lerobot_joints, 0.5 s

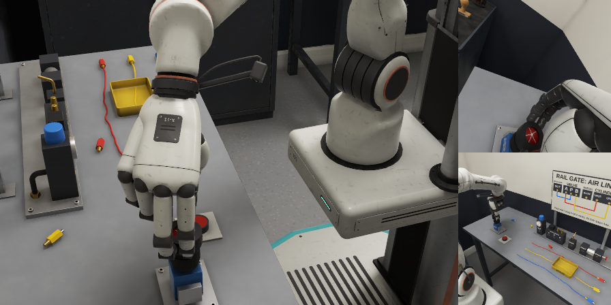R joints -23 4 107 21 52 -75, 522 311 130, 1 0 -100, 43 90 0, 46, tips 21 33 177, 34 100 178, 9 100 178, -14 60 79, -31 59 72. Torso joints 361. Camera 677 1016 786, -25 -77 -59, -95 30 0
{"j1.pos": -23.3, "j2.pos": 3.6, "j3.pos": 107.5, "j4.pos": 20.6, "j5.pos": 51.6, "j6.pos": -74.5, "grip.pos": 34, "thumb_x.pos": 21.1, "thumb_y.pos": 32.5, "thumb_z.pos": 176.5, "index_x.pos": 34.0, "index_y.pos": 100.0, "index_z.pos": 178.4, "middle_x.pos": 8.9, "middle_y.pos": 100.4, "middle_z.pos": 177.9, "ring_x.pos": -14.0, "ring_y.pos": 60.4, "ring_z.pos": 79.5, "little_x.pos": -30.9, "little_y.pos": 59.1, "little_z.pos": 72.1, "t1.pos": 361.2}

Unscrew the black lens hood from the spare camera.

{"j1.pos": -20.0, "j2.pos": 19.6, "j3.pos": 86.9, "j4.pos": 10.9, "j5.pos": 91.2, "j6.pos": -127.0, "grip.pos": 23, "thumb_x.pos": 22.1, "thumb_y.pos": 47.5, "thumb_z.pos": 173.5, "index_x.pos": 33.3, "index_y.pos": 90.7, "index_z.pos": 176.4, "middle_x.pos": 8.9, "middle_y.pos": 92.4, "middle_z.pos": 175.9, "ring_x.pos": -14.2, "ring_y.pos": 60.1, "ring_z.pos": 79.7, "little_x.pos": -30.4, "little_y.pos": 59.1, "little_z.pos": 72.1, "t1.pos": 361.3}
